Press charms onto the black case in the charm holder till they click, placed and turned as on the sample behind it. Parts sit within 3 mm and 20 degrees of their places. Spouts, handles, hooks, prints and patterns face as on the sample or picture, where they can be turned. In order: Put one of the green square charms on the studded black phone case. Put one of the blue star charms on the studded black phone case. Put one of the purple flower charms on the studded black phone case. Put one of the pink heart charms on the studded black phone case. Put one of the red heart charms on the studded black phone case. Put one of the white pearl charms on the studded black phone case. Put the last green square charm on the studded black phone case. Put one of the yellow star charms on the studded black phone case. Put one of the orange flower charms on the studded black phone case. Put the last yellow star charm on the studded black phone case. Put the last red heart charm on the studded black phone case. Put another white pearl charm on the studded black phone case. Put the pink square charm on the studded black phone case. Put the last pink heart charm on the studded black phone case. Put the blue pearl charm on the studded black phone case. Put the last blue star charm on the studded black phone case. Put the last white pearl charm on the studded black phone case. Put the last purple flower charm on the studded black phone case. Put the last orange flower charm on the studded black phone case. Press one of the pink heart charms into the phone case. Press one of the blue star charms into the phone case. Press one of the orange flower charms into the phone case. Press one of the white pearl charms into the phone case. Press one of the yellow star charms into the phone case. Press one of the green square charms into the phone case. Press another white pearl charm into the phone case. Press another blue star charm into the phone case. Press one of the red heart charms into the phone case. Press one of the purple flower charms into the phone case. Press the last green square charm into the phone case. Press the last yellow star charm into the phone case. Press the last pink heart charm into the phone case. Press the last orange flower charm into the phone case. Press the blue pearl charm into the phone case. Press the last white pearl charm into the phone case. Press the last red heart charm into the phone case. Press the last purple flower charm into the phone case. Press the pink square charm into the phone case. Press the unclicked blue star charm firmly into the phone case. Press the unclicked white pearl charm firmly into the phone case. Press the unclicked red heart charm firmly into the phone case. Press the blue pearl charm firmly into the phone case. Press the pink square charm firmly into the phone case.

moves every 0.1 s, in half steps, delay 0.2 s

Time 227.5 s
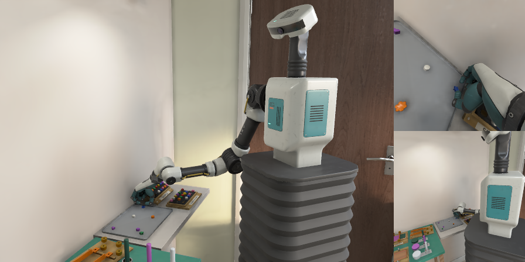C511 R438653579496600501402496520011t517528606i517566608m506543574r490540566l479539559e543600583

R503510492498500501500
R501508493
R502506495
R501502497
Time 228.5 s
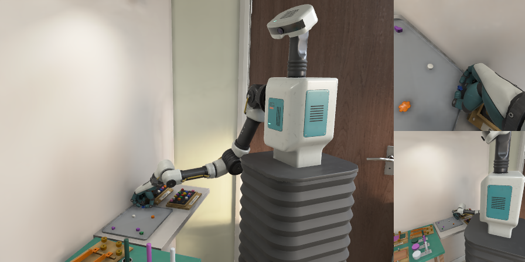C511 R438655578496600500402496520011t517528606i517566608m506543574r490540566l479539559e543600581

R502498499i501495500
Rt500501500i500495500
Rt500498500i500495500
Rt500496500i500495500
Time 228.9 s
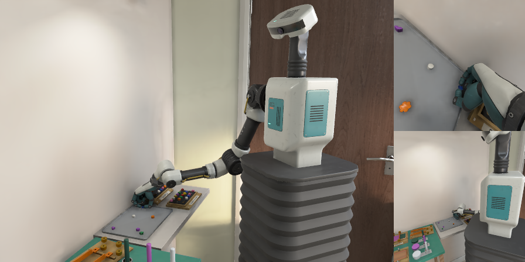C511 R438656577496600500402496520004t517533606i518560608m506543574r490540566l479539559e543600581

Ri501494499
Rt500501500i500499499
Rt500505500i500497499
R502492499t500504500i500498500
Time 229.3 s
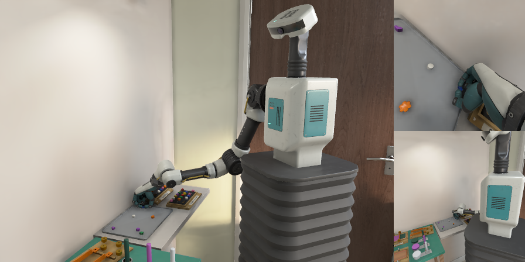C511 R438656577496600500402496520004t517530606i519554608m506543574r490540566l479539559e543600581

R502486499t501500499i501497499m500500499r500500499l500500499
R501478497m500500498r500500498l500500498
R503474496t500499499m500500497r500500497
R511470499500498500500m500500497l500500498
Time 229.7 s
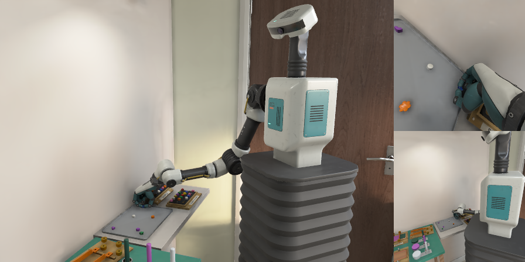C511 R438655578496600500402496520001t517533607i519554609m506543574r490540565l479539559e544600582

R522468502500496500500
R539468506500492500500
R559474510500490500500
R580480514500488500500
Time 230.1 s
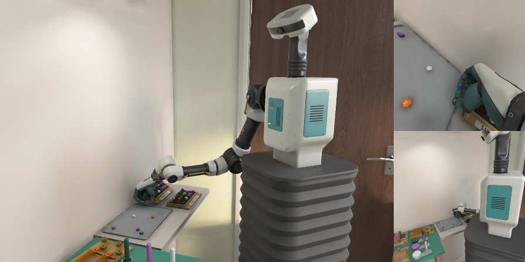C511 R440650578496600500402496519002t517531606i520553608m506544570r490540563l479539557e546599585

R592484517500488500500
R599490516500486500500
R593496514500486500500t500502499i500498499m500500499r500501499l500501499
R582502514499488498500
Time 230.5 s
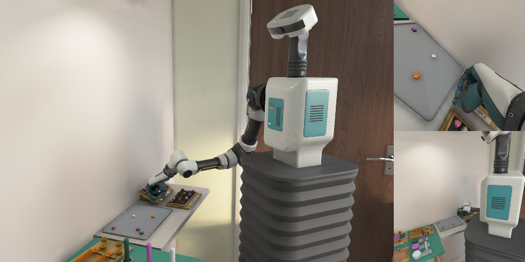C511 R455646581496600500401496511002t517531606i520553608m506544570r490540563l479539557e559595600

R566504510499488498500
R547506507500488500500
R531506504500490500500
R519506501
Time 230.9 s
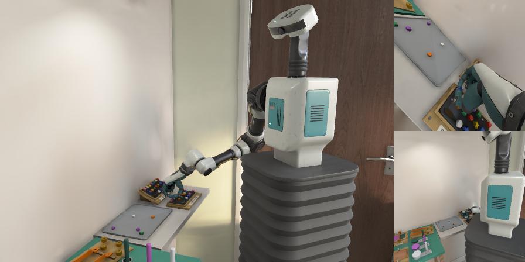C511 R472646584496600500400496502001t518532606i519553608m506544569r490541562l478540556e571582615

R509504500501496497500
hold
R501498497500500500500
hold
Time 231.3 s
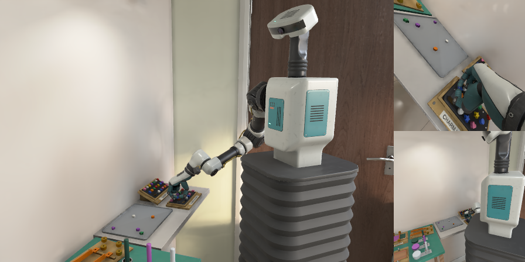C511 R477647585496600500400496497001t518532606i519553608m506544569r490541562l478540556e574578619

hold
hold
hold
hold
R496500497
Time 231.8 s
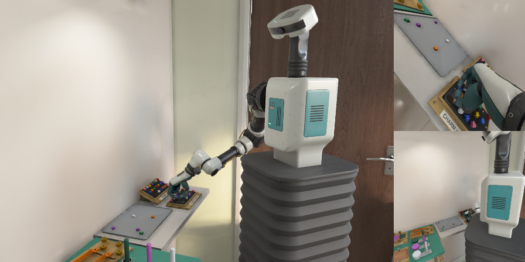C511 R477647585496600499400496497001t518532606i519553608m506544569r490541562l478540556e574578619

hold
hold
R498498496
hold
Rt501500500i500497498
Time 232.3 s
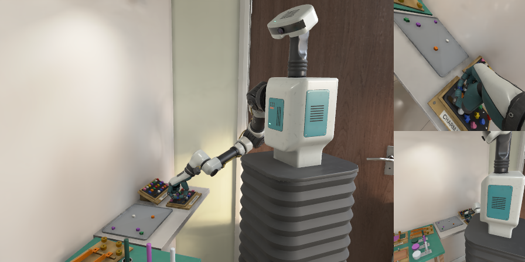C511 R477648585496600499400496497001t518532606i519553608m506544569r490541562l478540556e574579619

hold
hold
hold
hold
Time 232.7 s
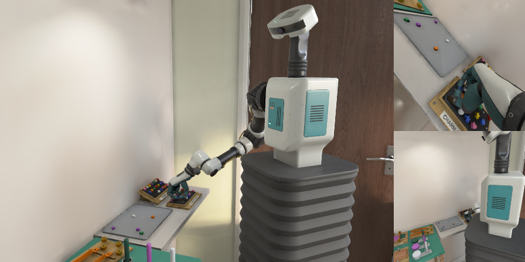C511 R477648585496600499400496497001t518532606i519553608m507543569r490541562l478540556e574579618

R498502496500502500500
R496506493502506499500
R497510490502506499500t499501500
R498510492500506500500
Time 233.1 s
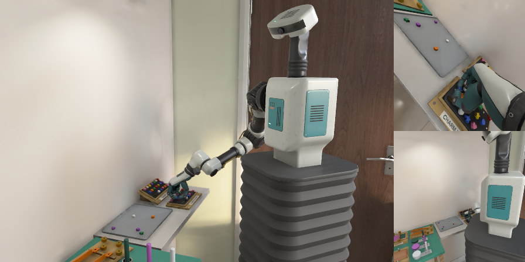C511 R477648585496600499400496497001t519531606i519553608m507543569r490541562l478540556e574579618

R497510495
R498506496
R501504497
R499502498
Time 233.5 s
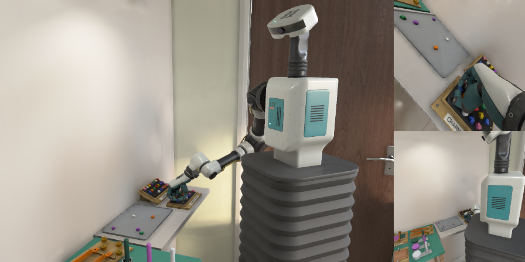C511 R476650584496600500400496501001t518531607i519553608m507543569r490541562l478540556e575584613

R499500498
hold
hold
Ri500499499
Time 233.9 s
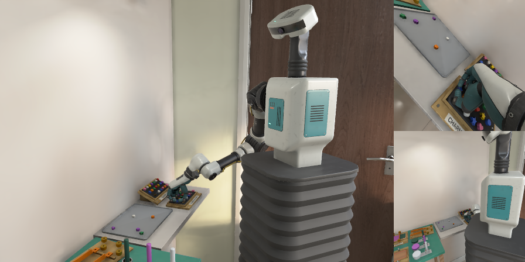C511 R476651584496600500400496501001t518532607i519552607m507543569r490541562l478540556e575585612

Rt500500499i500499500
Rt500498500i500502500
Rt500495502i499504500
Rt500495501i500505500
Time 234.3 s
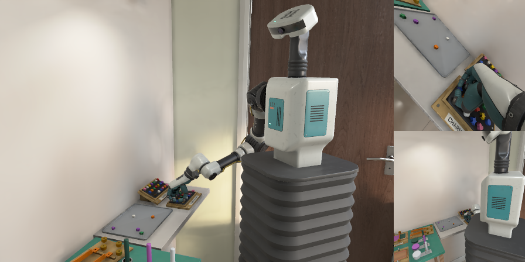C511 R476651584496600500400496501001t518532607i519553607m507543569r490541562l478540556e575585612

Rt500498500i499507500m500500501r500500501l500500501
Rt500503499i499506500m500500502r500500502l500500502
Rt500504499i499505500r500499503
Rm500500502r500499503
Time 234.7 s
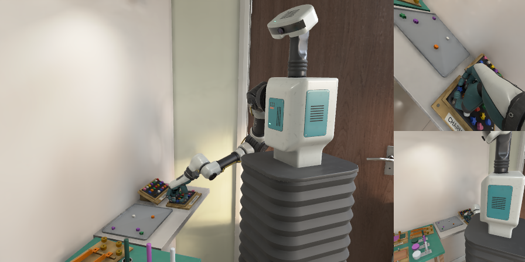C511 R476651584496600500400496501009t518527608i519558607m507543569r490541562l478540556e575585612

Rm500500502l500500501
Rm500500502
Rm500500502l501499502
Rm500500502
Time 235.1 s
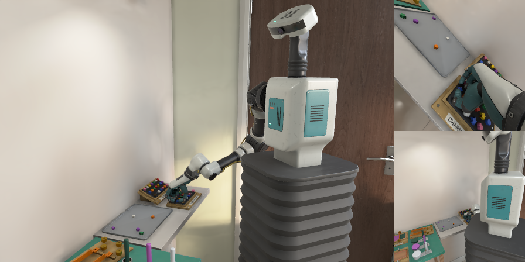C511 R476651584496600500400496501007t518531607i518563608m507543572r490540565l478540558e575585612

Rt500498500i500503500
R499494498
R499488498
R501484497
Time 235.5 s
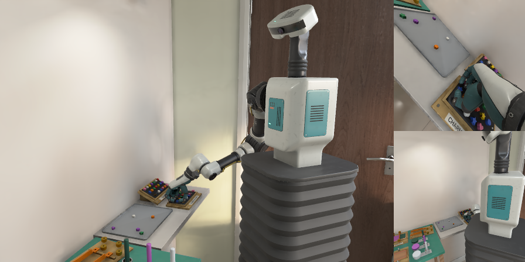C511 R476651584496600500400496501009t518530607i518564608m507543574r490540566l479539560e575585612

R500482496
R494480492
R483480489
R469484480
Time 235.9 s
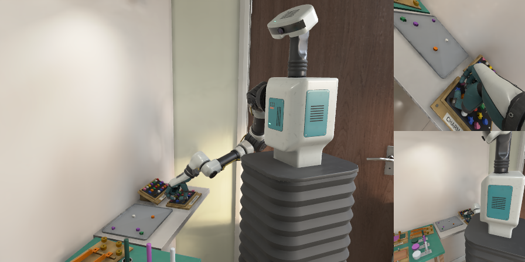C511 R476648583496600500400496501011t518529607i518566608m507543574r490540566l479539560e575583614

R456488471502498499500
R442492463
R431496455
R424498450
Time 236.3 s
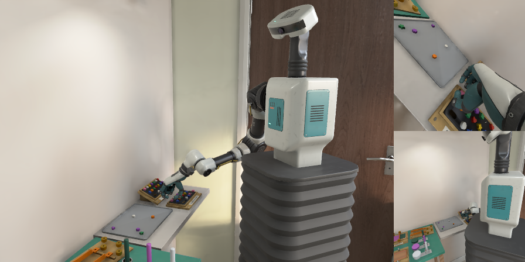C511 R469646579496600500400496501011t518529607i518566608m507543574r490540566l479539560e571587610

R418498448501498502500
R419500450
R422504451
R425510451
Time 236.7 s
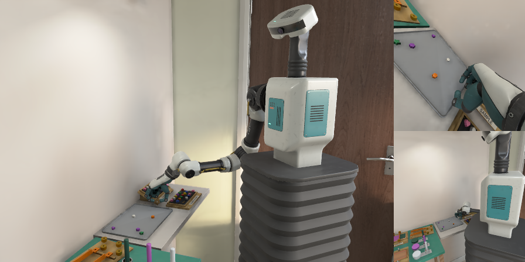C511 R453646570496600500400496500011t518529607i518566608m507543574r490540566l479539560e559599592

R431516455500498500500
R442516463
R454516468
R467514477
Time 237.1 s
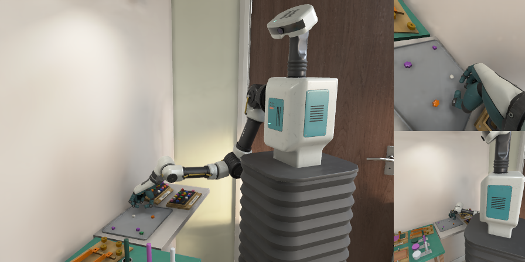C511 R438649560497600500400497499011t518529607i518566608m507543574r490540566l479539560e545602575

R478512484
R486506491
R495502496
R499498498
